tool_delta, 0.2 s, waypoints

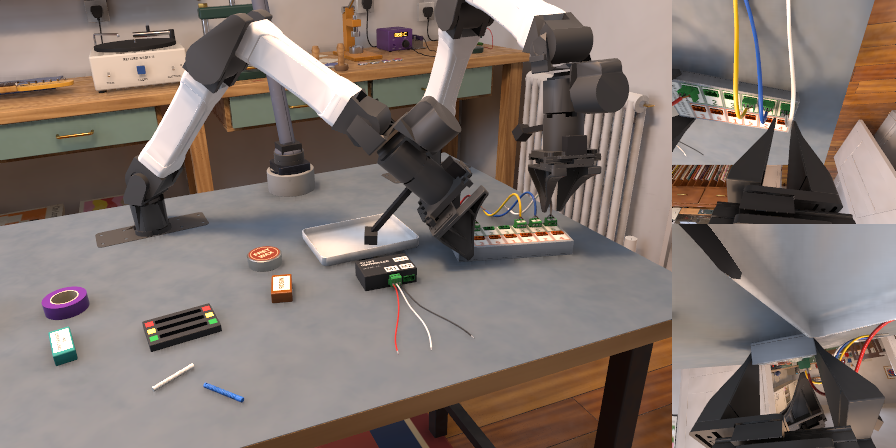R 178 415 827, 73 68 5, -6 -1 100, 70. L 328 368 855, 1 97 -24, 100 -1 4, 21. Camera 431, -2 41 91, 100 5 0

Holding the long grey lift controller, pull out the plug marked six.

R500500500500500501490 L500500503500501500500
